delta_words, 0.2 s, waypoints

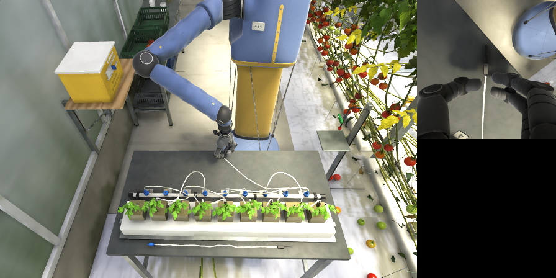R 48 1233 913, 0 100 -1, 75 0 66, 17, tips 0 -21 158, 15 19 160, -15 19 160. Base. Camera 2056, -3 77 64, 100 4 0

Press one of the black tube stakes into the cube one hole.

R left 2 down 22 ccw 1 open 1t500501500i500500500m500500500 B500500500
